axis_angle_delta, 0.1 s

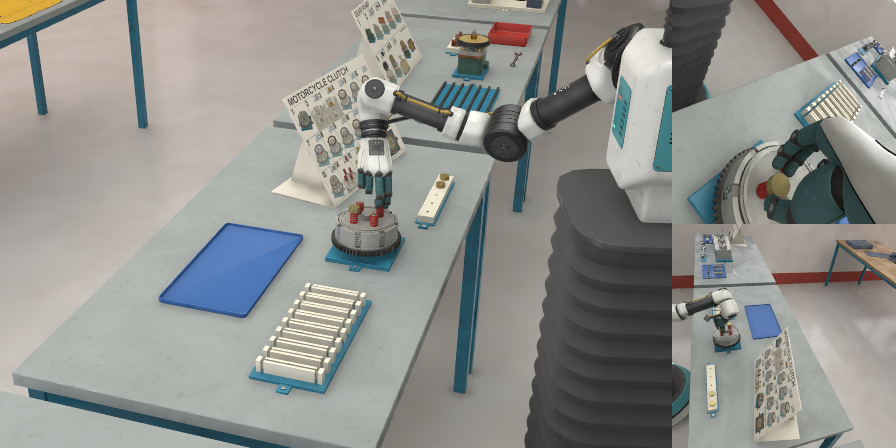R 486 -336 128, 0 0 -100, -11 99 0, 26, tips 15 26 124, 24 67 125, 6 67 125, -10 40 66, -22 39 60. Base. Camera 482 1543 1054, 5 -88 -47, -100 -6 1

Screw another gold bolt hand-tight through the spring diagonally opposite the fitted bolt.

position: 0.0 0.0 0.0; rotation: -0.08 0.92 -0.38 0.2; gripper: 2.1; thumb: 0.0 0.1 0.0; index: 0.0 -0.4 0.0; middle: 0.0 -0.5 0.0; ring: 0.0 0.0 0.0; little: 0.0 0.0 0.0
base: 0.0 0.0 0.0
